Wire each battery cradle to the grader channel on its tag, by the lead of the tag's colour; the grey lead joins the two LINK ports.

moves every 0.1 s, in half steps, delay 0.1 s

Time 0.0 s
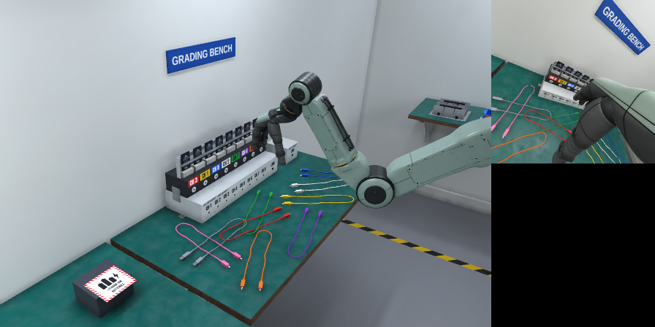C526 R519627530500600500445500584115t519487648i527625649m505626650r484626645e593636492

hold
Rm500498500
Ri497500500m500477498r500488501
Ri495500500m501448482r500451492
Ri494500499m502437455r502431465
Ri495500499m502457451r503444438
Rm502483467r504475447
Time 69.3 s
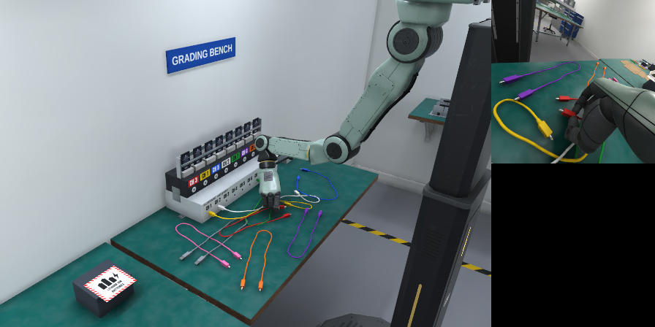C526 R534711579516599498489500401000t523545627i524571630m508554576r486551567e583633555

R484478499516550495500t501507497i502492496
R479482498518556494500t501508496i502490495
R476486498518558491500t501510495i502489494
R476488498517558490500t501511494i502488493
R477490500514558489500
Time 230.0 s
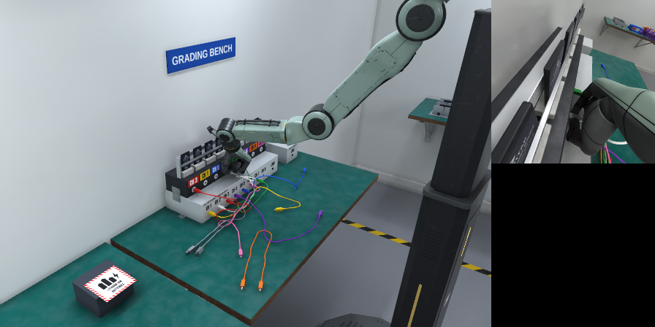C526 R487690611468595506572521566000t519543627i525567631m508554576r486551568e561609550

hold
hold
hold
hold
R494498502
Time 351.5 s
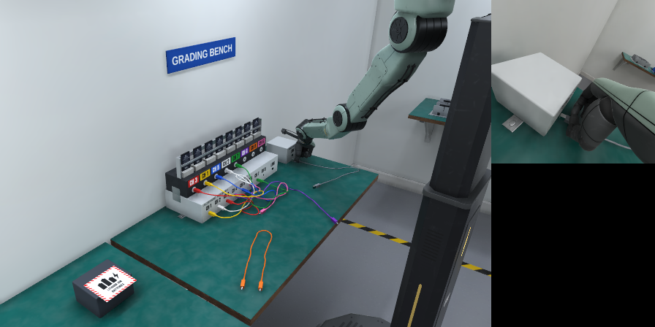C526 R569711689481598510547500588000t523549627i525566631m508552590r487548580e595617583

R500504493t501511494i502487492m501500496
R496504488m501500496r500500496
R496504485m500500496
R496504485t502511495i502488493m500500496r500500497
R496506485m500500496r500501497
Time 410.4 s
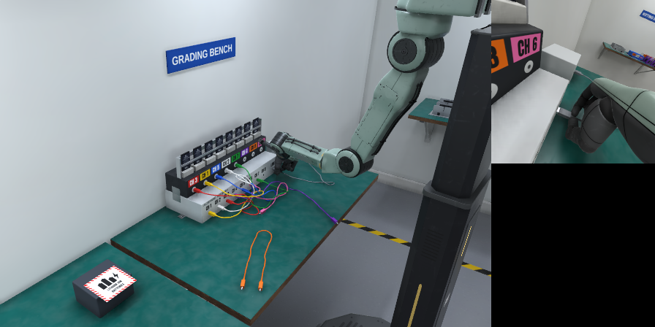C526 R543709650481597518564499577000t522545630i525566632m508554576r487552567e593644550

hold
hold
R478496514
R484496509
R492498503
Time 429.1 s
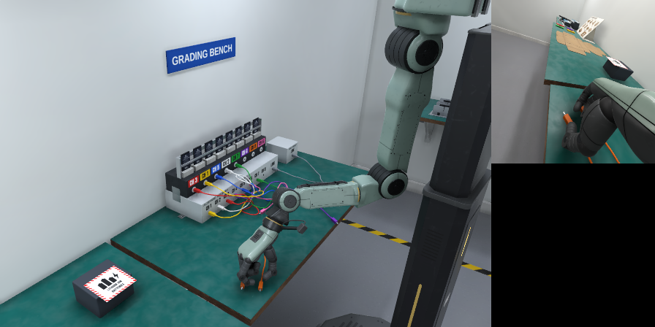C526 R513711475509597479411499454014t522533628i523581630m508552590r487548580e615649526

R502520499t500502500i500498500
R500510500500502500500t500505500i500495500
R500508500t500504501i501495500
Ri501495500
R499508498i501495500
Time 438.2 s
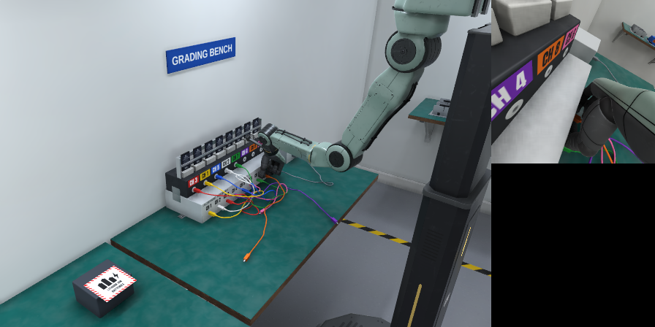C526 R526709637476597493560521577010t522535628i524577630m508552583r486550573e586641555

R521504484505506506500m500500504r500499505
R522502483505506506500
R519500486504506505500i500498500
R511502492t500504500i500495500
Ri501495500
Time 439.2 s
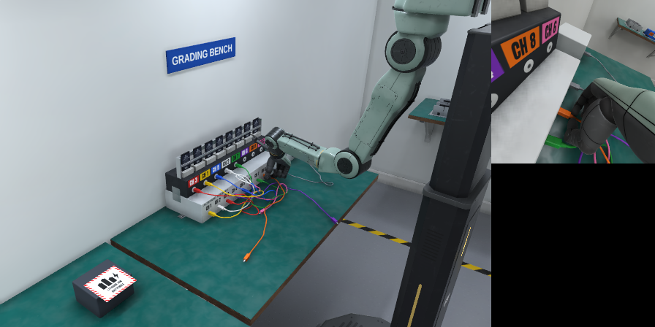C526 R532709634471596497563521575000t522541629i524568631m508552589r487549579e592644549

Rt500500499i500499499
Rt502511494i503489493m500500498r500500499
Rt504523486i505479485m500500496r500500496
Rt505529480i505473479
Rm500500496r500500496
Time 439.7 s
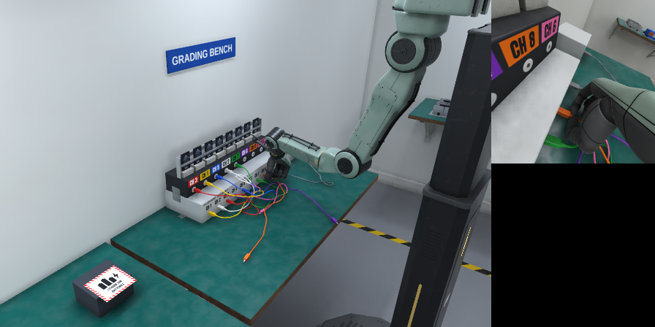C526 R532709634471596497563521575000t523545628i527564630m508552587r487549578e593644549

R494498502t505527482m500500496r500500497
R489498506m500500496r500500497
R484500509m500500496r500501497
R480498513m500500496r500501497
R478496514
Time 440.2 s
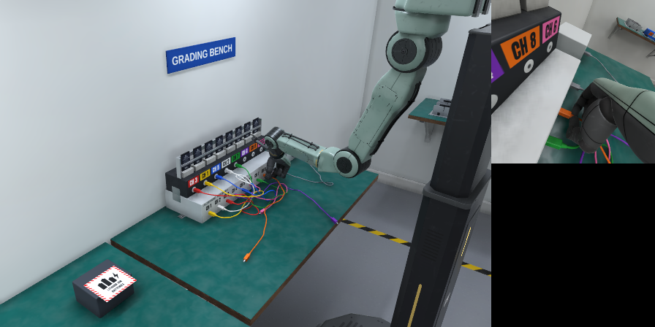C526 R531710634471596497563521575000t521546627i525564630m508552581r487549572e592644550

R476496515t507527482m500501497r500501497
R475496514
R476496511
R474496509m500501499r500501499
R474498509
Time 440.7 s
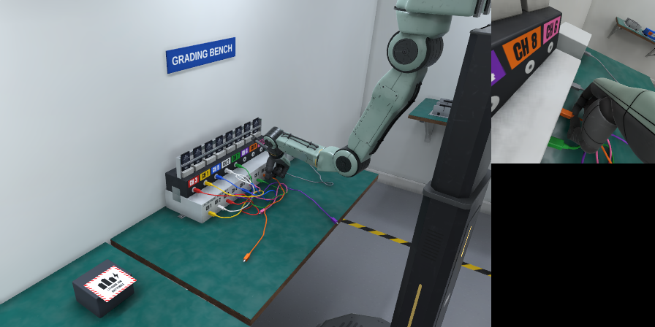C526 R531709635471596497564521574000t519547627i525564630m508553577r487551568e591643550

R476498511
R477498512
hold
hold
R486496505
R496496498i506474481
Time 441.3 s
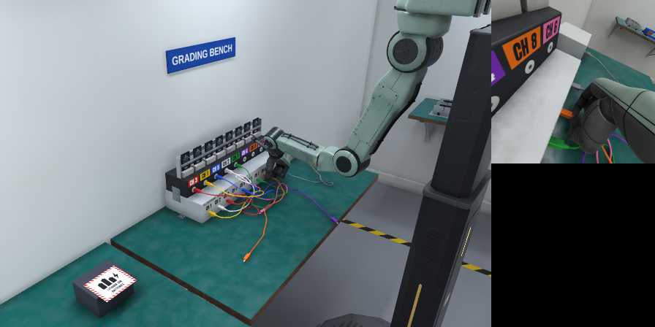C526 R531709635471596497564521574000t519547627i525564630m508554576r487551568e591643550

R496498498t506519488i504481487m500499503r500499502
R495498496502498499500t504504497i501497496m500498509r500499506
Rt503492501i499509500m500500509r500497511
Rt502491501i498511500m500500507
Rt501490502i498510501m500500506r500499505
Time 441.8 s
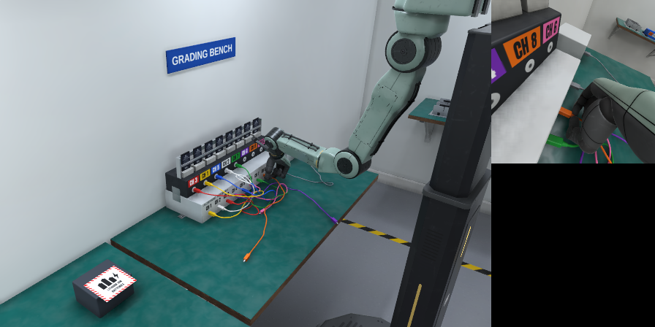C526 R531709634471596498563521575000t522545627i525568630m508553584r487549574e592644549

R501500502t500496501i499504501r500500502
hold
R504498499t500498500i500501500
R512488493
R520478487500496500500
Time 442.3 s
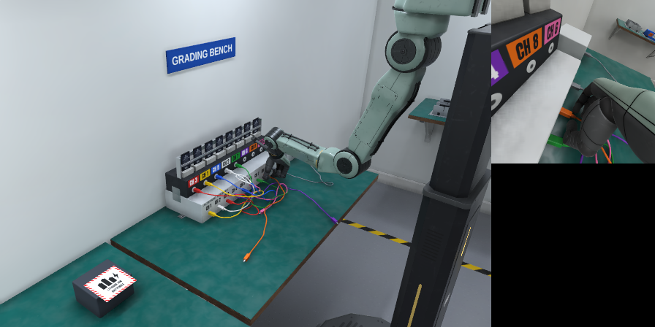C526 R531709634471596498563521575009t523537629i523576631m508553590r487548580e592644549

R523476480500482500500
R520478477503466500500
R515480474506450501500
R511484474506442501500
R506488475506438501500
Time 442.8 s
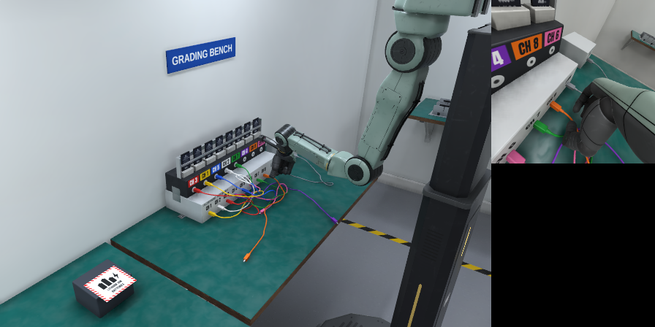C526 R536703628472596493542519589011t523535629i523577631m508553590r487548580e602647540

R504490475506438501500
R502490476504440502500
R502492479504440502500
R500494480504440505500
R499494478504442505500
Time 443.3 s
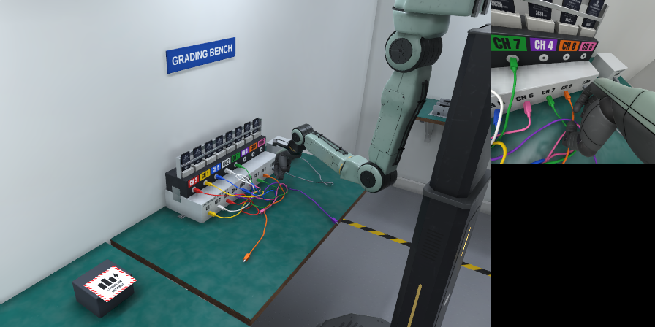C526 R538700621479596483485514598011t523535629i523577631m508553590r487548580e610649533

R497494480504442505500
R497494480502442503500
R499496478501440504500
R498496477502438506500
R496496478500438507500
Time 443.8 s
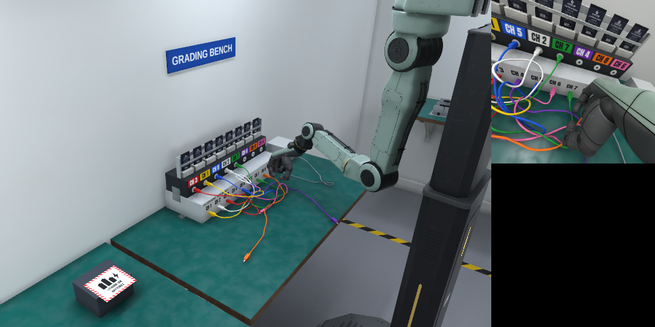C526 R537698615487596476434510574011t523535629i523577631m508553590r487548580e610649534

R495494476499436506500
R496494475498436504500
R495496474498438504500
R495496474498438504500
R496496471495440504500
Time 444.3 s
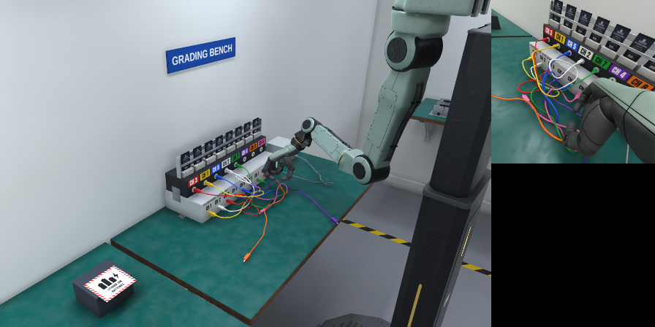C526 R537697608498596472403505523011t523535629i523577631m508553590r487548580e606647544

R496496471495444504500
R495496474497450502500
R496496475497458502500
R498496477496466501500
R497496480497474500500
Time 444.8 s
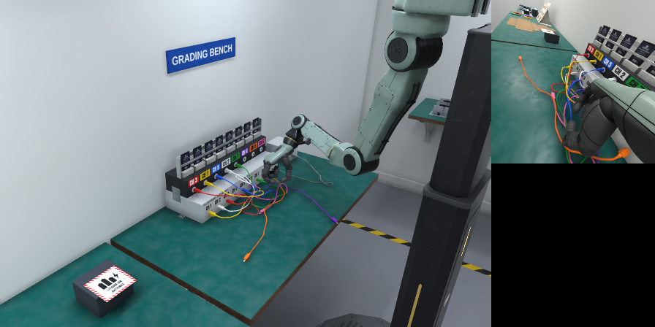C526 R536696600509596472404501473011t523535629i523577631m508553590r487548580e600644554

R498498484498482501500
R498498491498490501500
hold
R500500500
hold
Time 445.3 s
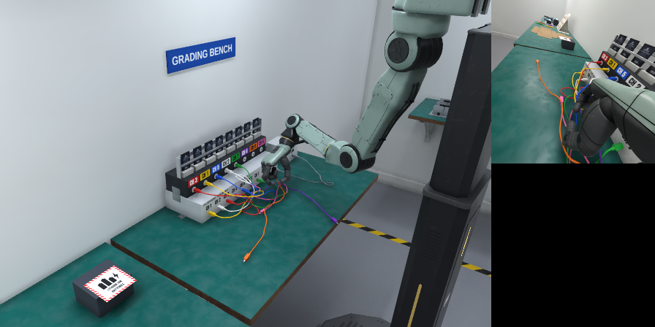C526 R536695597512595472409500459011t523535629i523577631m508553590r487548580e598643556

hold
R500490500e500488500
R500472500e500472500
R500460500e500462500
R502454499e500460500
R502456499e500460500
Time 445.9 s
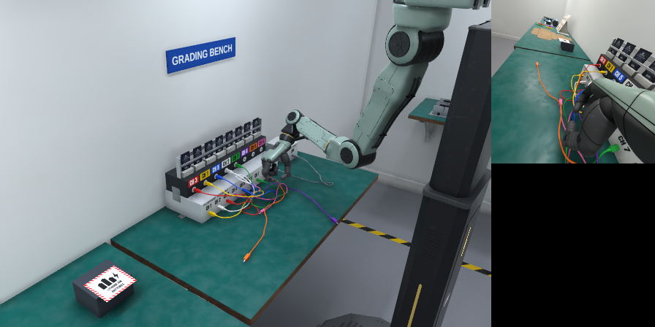C526 R536689597512595472409500459011t523535629i523577631m508553590r487548580e598638556

R500466500e498460501
R500484500e498474501
hold
R500500500
hold
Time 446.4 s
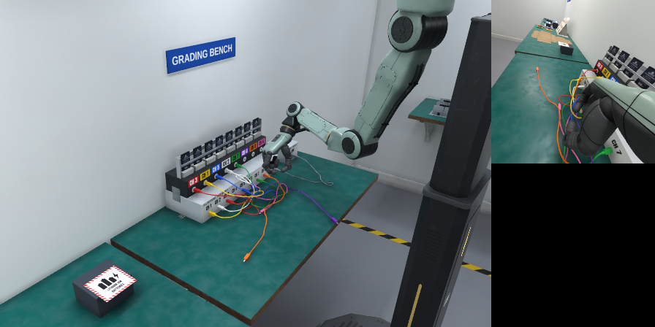C526 R536682597512595472409500459011t523535629i523577631m508553590r487548580e598630556

hold
R516504491
R533512481
R552522469499500498500
R566528461
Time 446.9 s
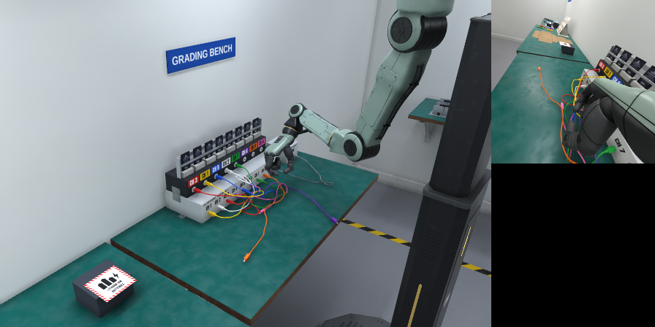C526 R539684595512595472409500459011t523535629i523577631m508553590r487548580e600632553

R580532453497500500500
R589536446494500499500
R591538445
R588536447496498498500
R580532453
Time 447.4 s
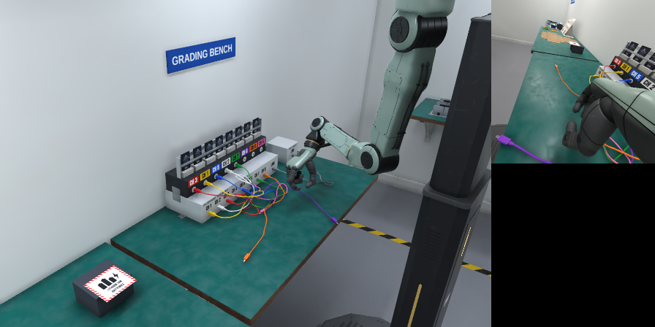C526 R562693582512594469409499460011t523535629i523577631m508553590r487548580e611636536

R569528459
R558524467498500497500
R547520473
R537514480
R526510485
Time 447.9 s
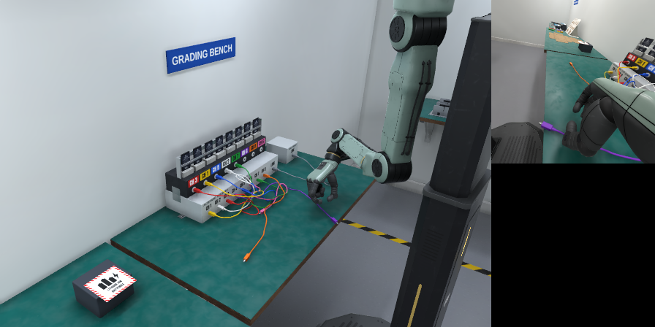C526 R580700571513594467409498460011t523535629i523577631m508553590r487548580e615636523

R512506493
hold
R500500500
hold
R500502497498498501500i500501500
